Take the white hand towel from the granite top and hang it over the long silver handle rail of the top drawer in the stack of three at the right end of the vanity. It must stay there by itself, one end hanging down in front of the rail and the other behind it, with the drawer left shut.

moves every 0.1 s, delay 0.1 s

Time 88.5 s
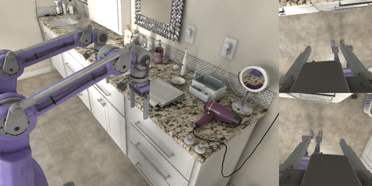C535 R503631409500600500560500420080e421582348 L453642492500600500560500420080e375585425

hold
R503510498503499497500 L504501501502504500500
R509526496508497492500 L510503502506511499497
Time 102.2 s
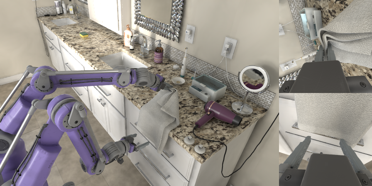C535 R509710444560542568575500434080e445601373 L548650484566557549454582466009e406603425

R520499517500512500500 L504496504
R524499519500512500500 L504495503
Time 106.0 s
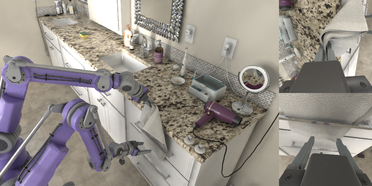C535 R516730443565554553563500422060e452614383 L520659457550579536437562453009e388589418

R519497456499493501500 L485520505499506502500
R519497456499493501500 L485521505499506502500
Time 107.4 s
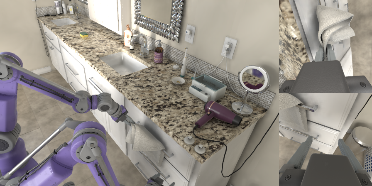C535 R538726393548557567581500442071e467610350 L493690450551582527428558461009e377584417

L486533490
R500500500 L488537491499498501500
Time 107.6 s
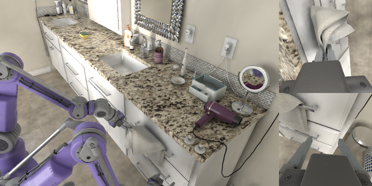C535 R538726393548557567581500442071e467610350 L489698447551582528429558460009e380586418

L489539492499497501500
L490540492
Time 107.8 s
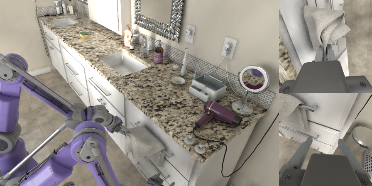C535 R538726393548557567581500442071e467610350 L487704445550582529430558459009e383587418

L493540494500498502500
L496539497499497502500
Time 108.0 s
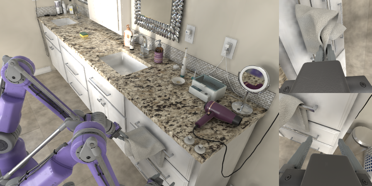C535 R538726393548557567581500442071e467610350 L484715443550582530430558458009e393592419

L501537500
L505536504499498502500
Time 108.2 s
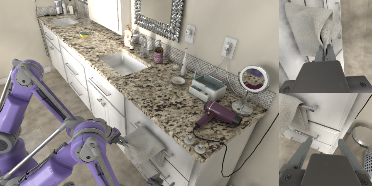C535 R538726393548557567581500442071e467610350 L484724443548582531431557456009e401597420

L509535507499497502500
L512534509499497502500
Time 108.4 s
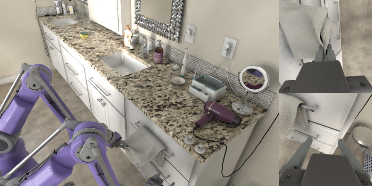C535 R538726393548557567581500442071e467610350 L486731444547582531431557455009e408603421

L514534510498498502500
L515534511498498502500
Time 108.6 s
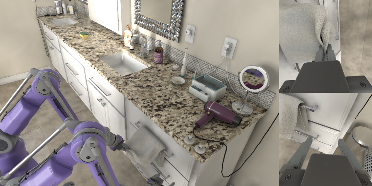C535 R538726393548557567581500442071e467610350 L488737446546583532432556454009e411606422

L515533511498497502500
L513531510
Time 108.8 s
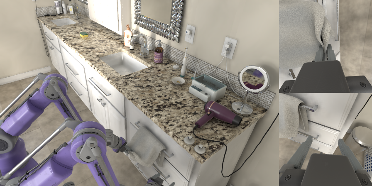C535 R538726393548557567581500442071e467610350 L491745448545583531432555452009e416613424

L508519506499499502500
hold
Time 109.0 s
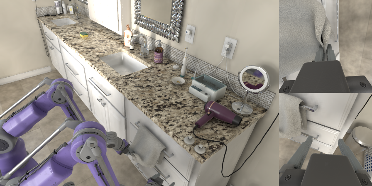C535 R538726393548557567581500442071e467610350 L495753451544584532432554450009e421620426

L500500499
hold
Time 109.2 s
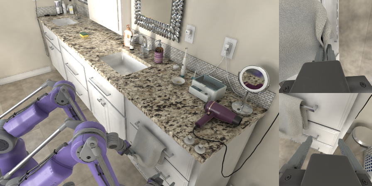C535 R538726393548557567581500442071e467610350 L495753451543585532432553450009e421620426

L500501500499499500536
hold
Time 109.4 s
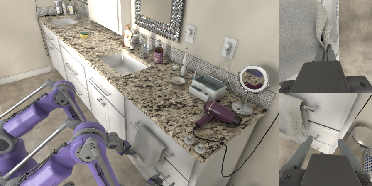C535 R538726393548557567581500442071e467610350 L495753451543585532432553450009e421620426

hold
L500500500500500501500
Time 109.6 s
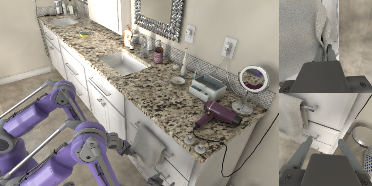C535 R538726393548557567581500442071e467610350 L495753451543585531432553449025e421621426

hold
hold
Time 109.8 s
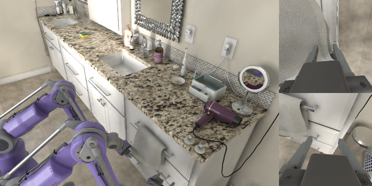C535 R538726393548557567581500442071e467610350 L495753451543585532432553449045e421621426

L500499500500500500511
L494497496
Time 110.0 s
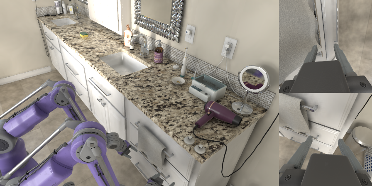C535 R538726393548557567581500442071e467610350 L495753451542585532432553450052e421620426

L485494489499500501504
L480488487498500502500
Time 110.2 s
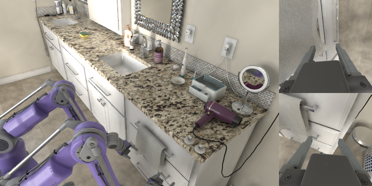C535 R538726393548557567581500442071e467610350 L494753450542585532432553449056e421620425

L479482490
L479474495499500501500
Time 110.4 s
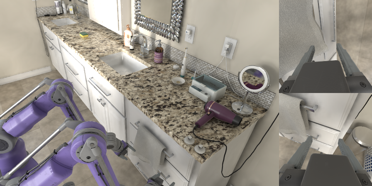C535 R538726393548557567581500442071e467610350 L488749447541586530431551449060e417614424

L479467499
L480464501
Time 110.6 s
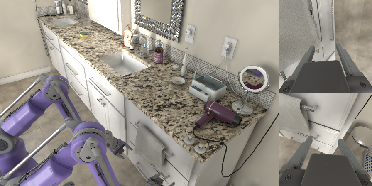C535 R538726393548557567581500442071e467610350 L484743446541586530431550448060e411607423

L480463501
L480462501
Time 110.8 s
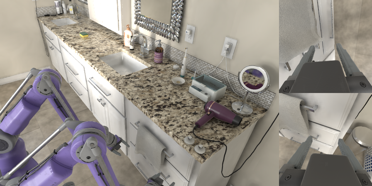C535 R538726393548557567581500442071e467610350 L479735446540587529431550448060e404600422

L480463502
L485473502
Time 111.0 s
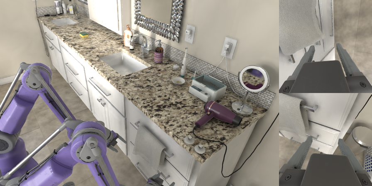C535 R538726393548557567581500442071e467610350 L475726446540587529431550448060e395593421

L493488501
hold
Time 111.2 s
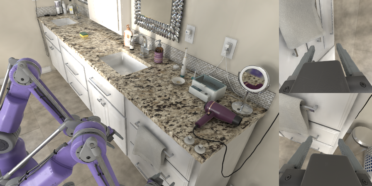C535 R538726393548557567581500442071e467610350 L472721447540587529431550448060e391591420

hold
hold
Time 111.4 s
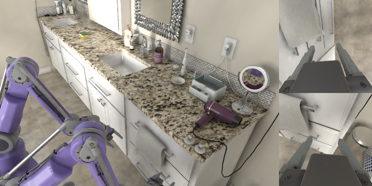C535 R538726393548557567581500442071e467610350 L472721447540587530431550448060e391591420

hold
hold
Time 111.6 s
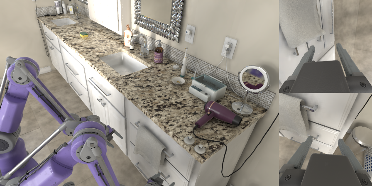C535 R538726393548557567581500442071e467610350 L472721447541586530431550448060e391591420

hold
hold
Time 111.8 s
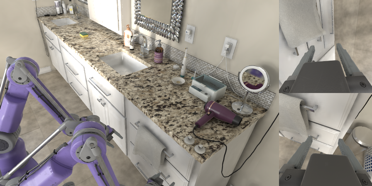C535 R538726393548557567581500442071e467610350 L472721447541586530431550448060e391591420

hold
hold
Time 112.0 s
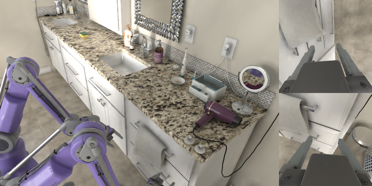C535 R538726393548557567581500442071e467610350 L472721447541586530431550448060e391591420

hold
hold
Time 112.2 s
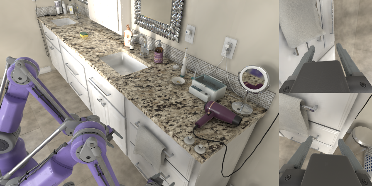C535 R538726393548557567581500442071e467610350 L472721447541586530431550448060e391591420

hold
hold
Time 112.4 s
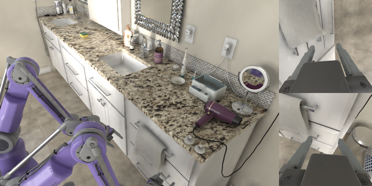C535 R538726393548557567581500442071e467610350 L472721447541586530431550448060e391591420

hold
hold
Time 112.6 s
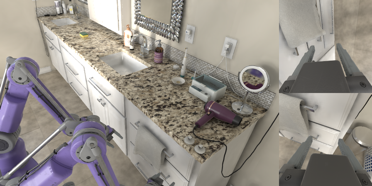C535 R538726393548557567581500442071e467610350 L472721447541586530431550448060e391591420

hold
hold
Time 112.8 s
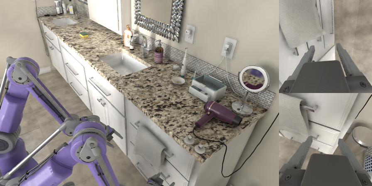C535 R538726393548557567581500442071e467610350 L472721447541586530431550448060e391591420

hold
hold
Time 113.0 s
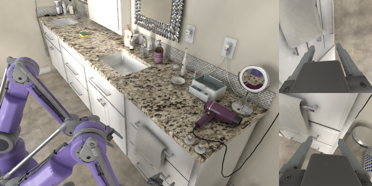C535 R538726393548557567581500442071e467610350 L472721447541586530431550448060e391591420

hold
hold
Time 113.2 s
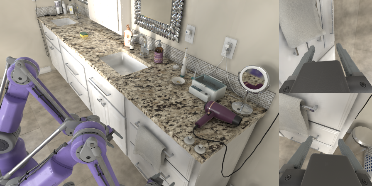C535 R538726393548557567581500442071e467610350 L472721447541586530431550448060e391591420

done
